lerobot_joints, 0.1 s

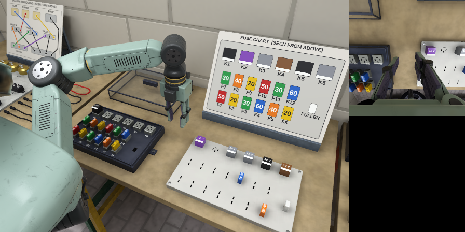R joints -48 112 74 108 63 98 -66, 650 -83 98, -1 0 -100, 2 -100 0, 40. Torso joints 583. Base. Camera 80 -411 675, 65 39 -65, 47 -88 -5
{"j1.pos": -48.3, "j2.pos": 112.4, "j3.pos": 73.8, "j4.pos": 107.9, "j5.pos": 63.3, "j6.pos": 97.6, "j7.pos": -65.6, "grip.pos": 33, "t1.pos": 583.4, "forward.pos": 0.0, "left.pos": 0.0, "turn_left.pos": 0.0}

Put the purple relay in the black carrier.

{"j1.pos": -40.6, "j2.pos": 112.9, "j3.pos": 76.7, "j4.pos": 105.6, "j5.pos": 64.2, "j6.pos": 95.7, "j7.pos": -70.0, "grip.pos": 33, "t1.pos": 583.1, "forward.pos": 0.1, "left.pos": 0.0, "turn_left.pos": 0.0}
